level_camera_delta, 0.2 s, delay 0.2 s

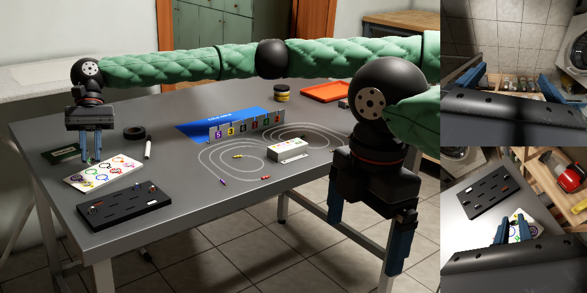R -303 475 921, 10 75 -65, -97 -7 -23, 19. L 196 378 488, 0 100 0, 41 0 -91, 110. Camera 546, 0 44 90, 100 0 0

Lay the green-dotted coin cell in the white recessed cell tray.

R479535545468517488497 L500501500500500500500
